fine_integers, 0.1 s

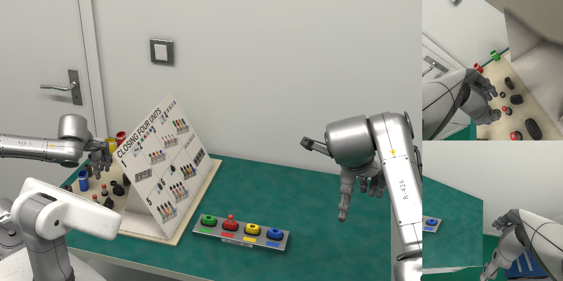R 623 -249 318, 0 0 -100, 100 0 0, 104, tips 9 -10 133, 25 112 135, 7 113 135, -11 113 131. L 506 531 99, -1 0 -100, -86 -52 1, 29, tips 15 -28 134, 26 -73 136, 7 -73 135, -11 -43 71. Base. Camera -204 -595 959, 64 59 -50, 68 -73 0
62313,-24898,31767,-22212,-22212,41,10370,876,-999,13307,2490,11226,13491,653,11268,13534,-1138,11309,13135,50638,53103,9896,27336,-15434,-114,2869,1483,-2801,13438,2585,-7282,13579,684,-7298,13530,-1070,-4315,7088,0,0,0

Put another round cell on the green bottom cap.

62287,-24910,31772,-22211,-22210,48,10370,877,-993,13308,2491,11221,13493,655,11266,13535,-1140,11305,13136,50610,53054,8649,27357,-15420,-47,2864,1475,-2755,13438,2595,-7343,13577,682,-7321,13537,-1070,-4331,7062,14,-12,0
